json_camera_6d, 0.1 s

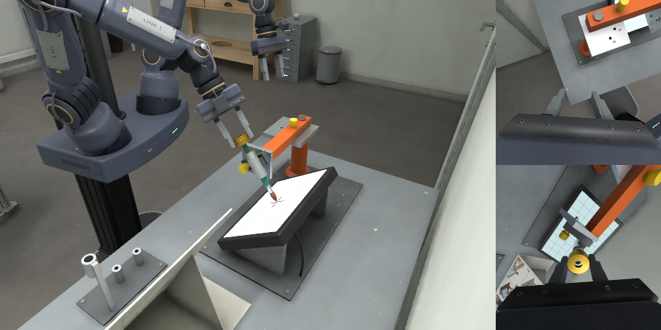R -18 -66 850, 49 85 20, 87 -49 -4, 39. L 86 -299 1153, 18 93 31, -85 31 -43, 50. Base. Camera 690, -1 -82 -57
{"right": {"position": [-0.018, -0.066, 0.850], "rotation": [-0.062, -0.193, 0.979, 0.871, -0.489, -0.041], "gripper": 0.039}, "left": {"position": [0.086, -0.299, 1.153], "rotation": [0.495, 0.183, -0.849, -0.849, 0.309, -0.428], "gripper": 0.050}, "base": [0.000, 0.000, 0.000]}

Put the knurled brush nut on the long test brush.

{"right": {"position": [-0.012, -0.056, 0.852], "rotation": [-0.061, -0.193, 0.979, 0.870, -0.491, -0.043], "gripper": 0.030}, "left": {"position": [0.086, -0.300, 1.153], "rotation": [0.495, 0.184, -0.849, -0.849, 0.309, -0.429], "gripper": 0.050}, "base": [0.000, 0.000, 0.000]}
